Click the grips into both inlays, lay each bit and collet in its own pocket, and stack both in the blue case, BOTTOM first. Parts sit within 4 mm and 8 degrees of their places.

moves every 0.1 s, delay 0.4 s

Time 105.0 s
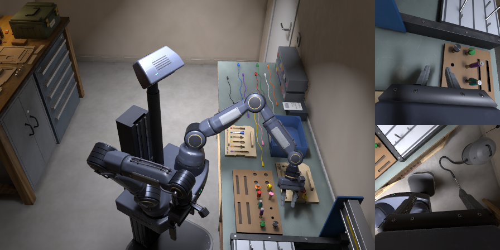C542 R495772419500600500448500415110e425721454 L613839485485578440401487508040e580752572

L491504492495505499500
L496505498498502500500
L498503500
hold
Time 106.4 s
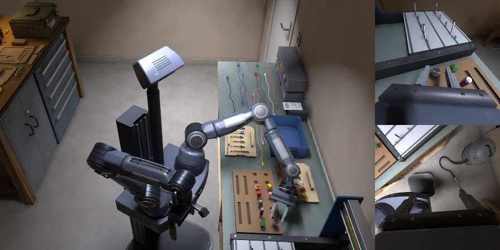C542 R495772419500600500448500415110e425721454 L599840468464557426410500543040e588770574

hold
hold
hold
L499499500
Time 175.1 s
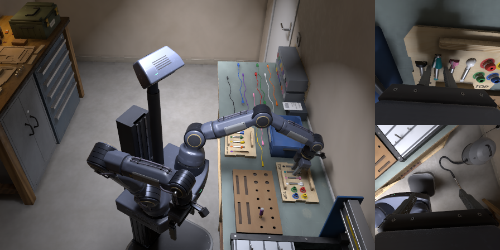C542 R495772419500600500448500415110e425721454 L640853552473596503492501400030e586763561

L484494489
L487499491
L492503495
L496506498
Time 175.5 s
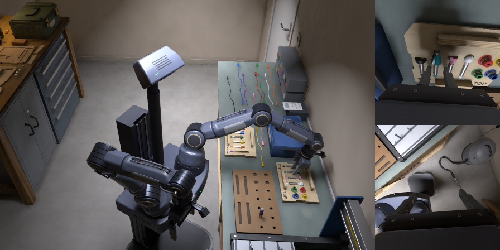C542 R495772419500600500448500415110e425721454 L639851551473596503492500400030e585761561

L498506499
hold
L499500501
hold
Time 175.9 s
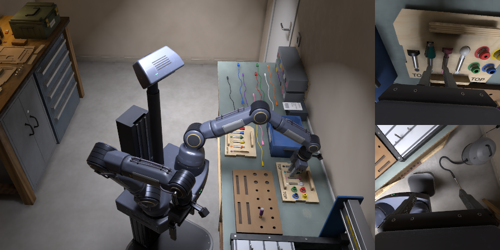C542 R495772419500600500448500415110e425721454 L634851548473596503492501400030e583757560

hold
hold
L499496501
L499492500499500500497
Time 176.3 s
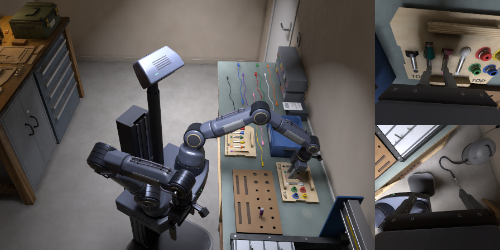C542 R495772419500600500448500415110e425721454 L634852548473596502492500400030e583757560

L497485497498502499500
L493481493496505498500
L488482485492511495500
L482487477487516492500
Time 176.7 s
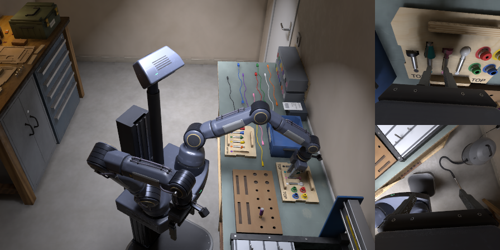C542 R495772419500600500448500415110e425721454 L634851548473596502492500400030e583757560

L476491469482522490500
L471492463478527488500
L468492459476529487500
L468493459477529487500
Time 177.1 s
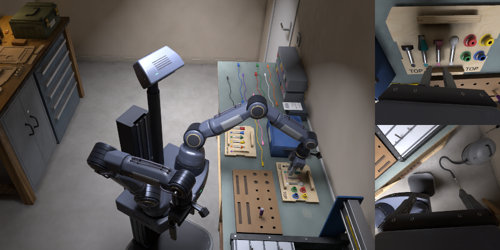C542 R495772419500600500448500415110e425721454 L631845543478597496480492402027e579750562

L469493460477529486500
L469493461477529487500
L470493461477528488500
L471493461477528488500
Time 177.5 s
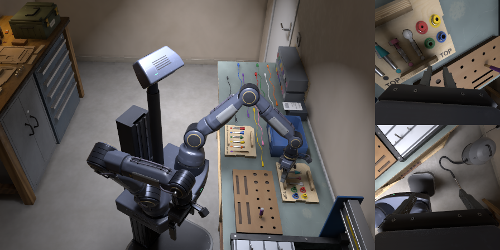C542 R495772419500600500448500415110e425721454 L618841526489595471441470425027e570739572

L470493461476529487500
L468493460476529487500e518533524
L469493460476529487500e522539518
L471493463478527488500e522540510
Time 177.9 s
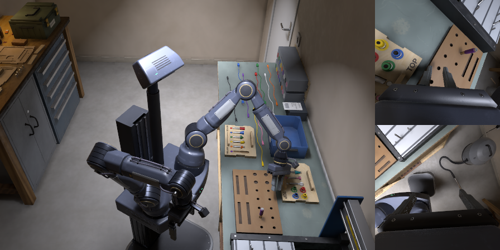C542 R495772419500600500448500415110e425721454 L605839509489583445411467469027e568740582

L476495469482522490500
L482497478486516492500
L488501486491510495500
L493504493495506498500
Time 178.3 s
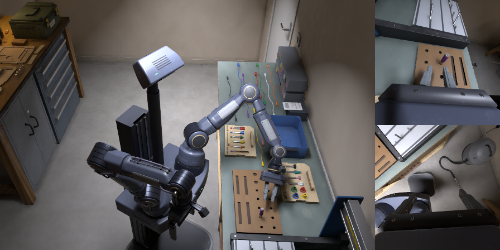C542 R495772419500600500448500415110e425721454 L592836491474563427403484520027e575752590

L497504497
L499503500
hold
hold
